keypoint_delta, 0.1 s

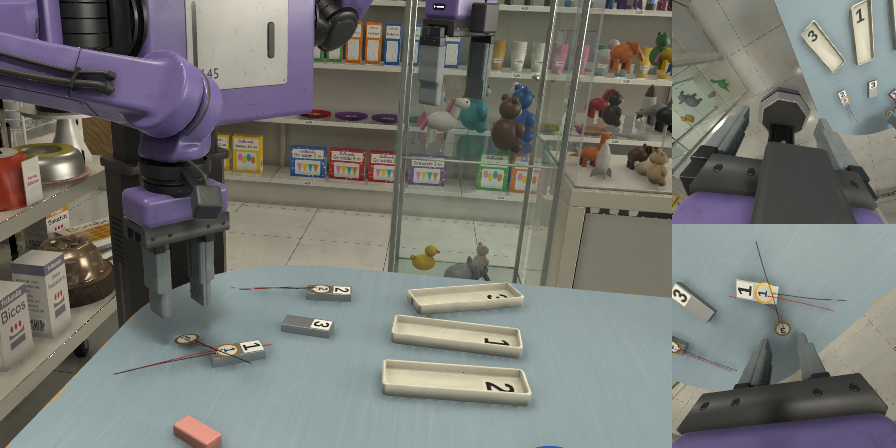R -155 309 620, 0 100 0, -74 0 -67, 37. L 161 117 866, 0 100 0, -71 0 -71, 94. Camera 359, 1 34 94, 100 -3 0

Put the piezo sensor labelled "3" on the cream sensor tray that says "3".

R500502500500500500500500500 L500500500
